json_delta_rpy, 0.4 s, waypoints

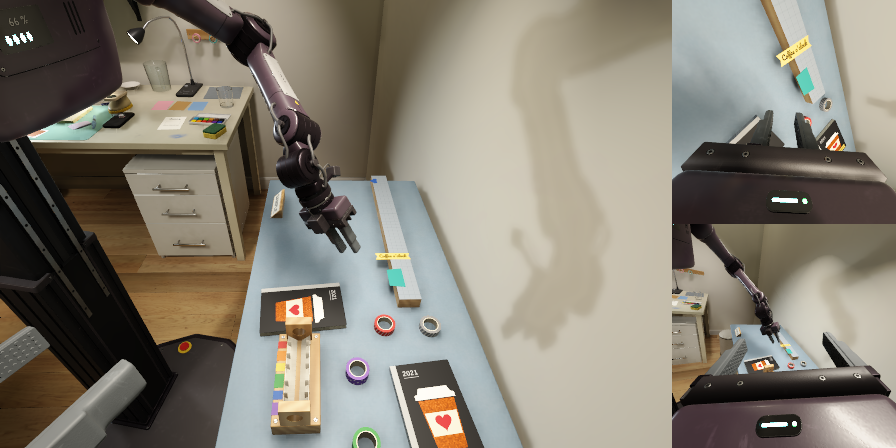R 363 -320 414, 27 96 -7, 92 -24 31, 110. L 504 145 114, 52 -5 -85, 78 -38 50, 30. Base. Camera 547 -402 628, -10 77 -63, 99 16 3

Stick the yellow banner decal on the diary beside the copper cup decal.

{"right": {"position": {"x": 0.2, "y": 0.1, "z": -0.2}}, "left": {"position": {"x": 30.3, "y": 41.6, "z": -24.8}, "rotation": {"roll": -9.1, "pitch": -10.0, "yaw": 21.7}}, "base": {"forward": 0.0, "left": 0.1, "turn_left": 0.0}}
